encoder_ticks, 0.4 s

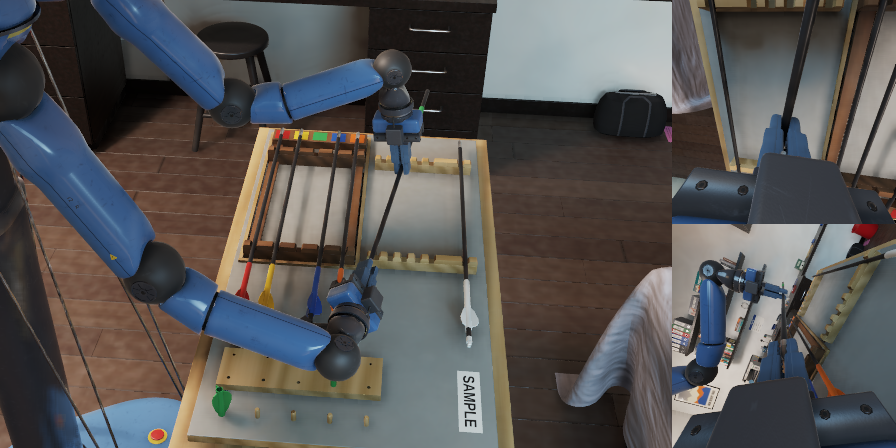R joints 6 25 48 91 -87 -52, 589 -41 174, 15 99 0, 57 -9 -82, 8. L joints 9 32 76 3 -100 -108, 642 299 173, 15 -2 -99, -98 15 -15, 8. Torso joints 793. Base. Camera 626 -1285 1229, -6 79 -61, 100 9 1
2111,2327,2599,3082,1059,1456,8,2156,2412,2917,2079,908,822,8,793,0,0,2048

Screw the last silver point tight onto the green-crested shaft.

2111,2329,2599,3078,1059,2038,0,2156,2412,2917,2079,908,819,0,794,0,0,2048
